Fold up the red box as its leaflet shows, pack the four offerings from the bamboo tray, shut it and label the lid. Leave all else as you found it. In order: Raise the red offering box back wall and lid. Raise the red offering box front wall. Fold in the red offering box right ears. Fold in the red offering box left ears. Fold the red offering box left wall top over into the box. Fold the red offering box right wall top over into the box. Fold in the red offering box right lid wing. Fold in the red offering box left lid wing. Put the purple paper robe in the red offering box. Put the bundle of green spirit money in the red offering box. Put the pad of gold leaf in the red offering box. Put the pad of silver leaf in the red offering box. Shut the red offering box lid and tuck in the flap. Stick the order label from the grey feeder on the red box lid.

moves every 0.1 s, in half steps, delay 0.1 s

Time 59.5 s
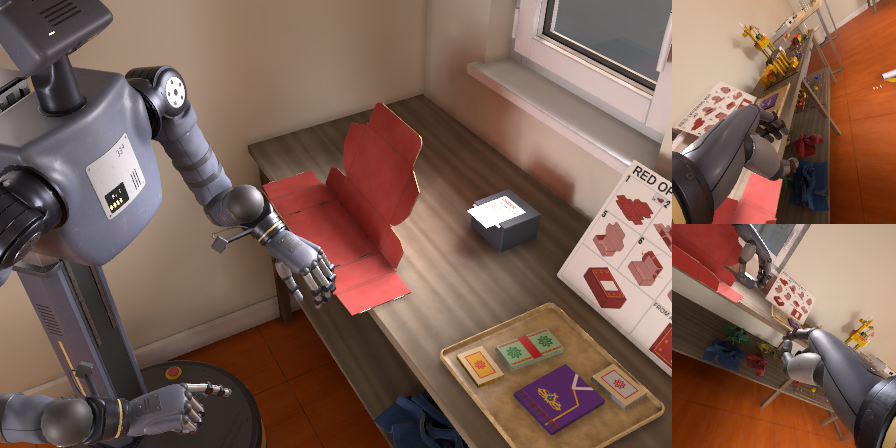C539 R425741416543588518585453526000t533578595i529610622m505540564r490537559l478537555e308710413 L474730473522596482425528560040t515481625i521426626m504426626r488425622l472423609e424736559

B500500420
B500500423
B500500427
B500500431
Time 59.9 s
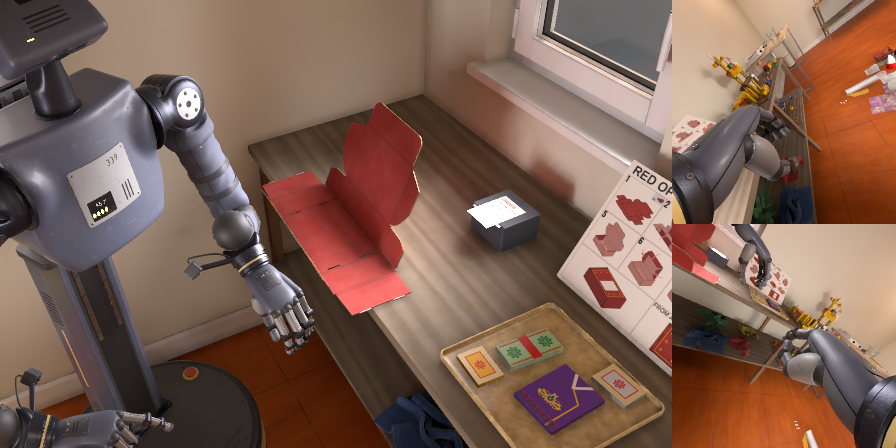C539 R402741403546588507588453504000t533578595i529610622m505540564r490537559l478537555e287711429 L463730447517596477441528576040t515481625i521426626m504426626r488425622l472423609e434736543

B500500436
B500500441
B500500446
L501500502 B500500452
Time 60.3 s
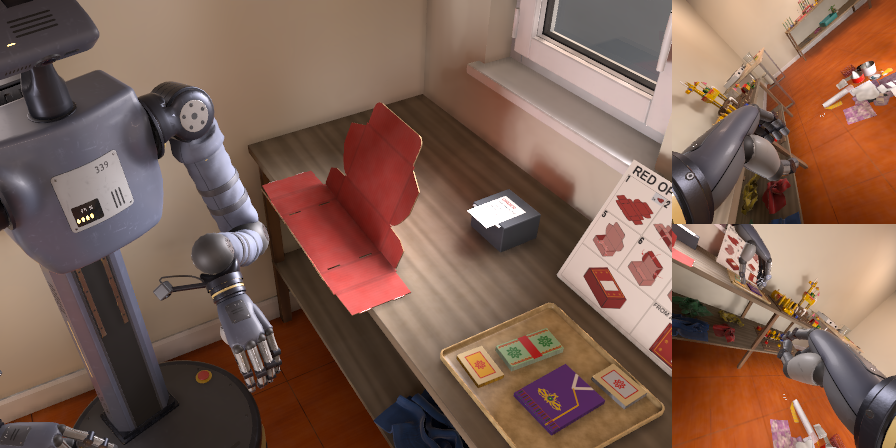C539 R380741398547588498587453487000t533578595i529610622m505540564r490537559l478537555e273711446 L449730429512596475457528586040t515481625i521426626m504426626r488425622l472423609e440736528

R503500501 B500500458
B500500465
B500500472
R500500500500498500500 B500500479
